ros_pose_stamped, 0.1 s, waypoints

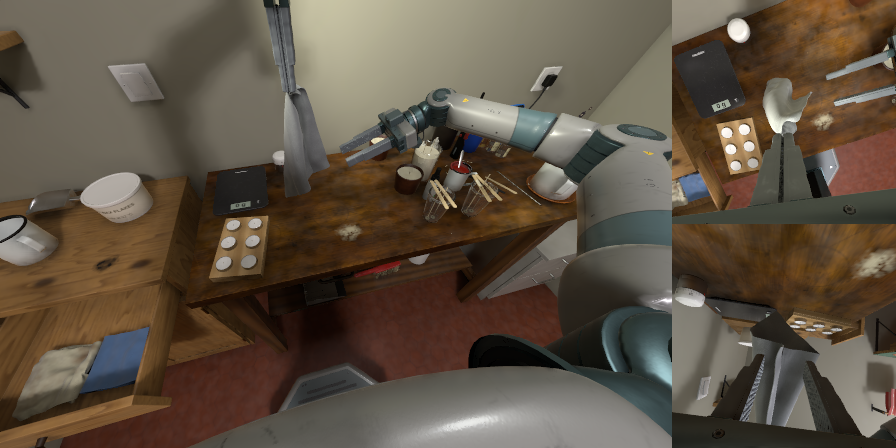R 634 -184 328, -1 93 -37, -100 -1 0, 51. L 619 -53 515, 0 0 -100, -20 -98 0, 1. Base. Head -14 50. Camera 130 -22 675, 62 -16 -77, -25 -97 0
right_pose: {position: {x: 0.6339, y: -0.1838, z: 0.3276}, orientation: {x: -0.589, y: 0.582, z: 0.397, w: 0.396}}
right_gripper: {position: 0.0506}
left_pose: {position: {x: 0.6187, y: -0.0535, z: 0.5149}, orientation: {x: -0.995, y: 0.099, z: 0.001, w: 0.002}}
left_gripper: {position: 0.0013}
base: {forward: 0.0000, left: 0.0000, turn_left: 0.000}
head: {pan: -0.251, tilt: 0.878}

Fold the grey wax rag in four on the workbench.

right_pose: {position: {x: 0.6333, y: -0.1822, z: 0.3288}, orientation: {x: -0.583, y: 0.578, z: 0.405, w: 0.402}}
left_pose: {position: {x: 0.6188, y: -0.0532, z: 0.5155}, orientation: {x: -0.996, y: 0.087, z: 0.001, w: 0.004}}
left_gripper: {position: 0.0000}
base: {forward: 0.0001, left: -0.0001, turn_left: 0.000}
head: {pan: -0.251, tilt: 0.877}
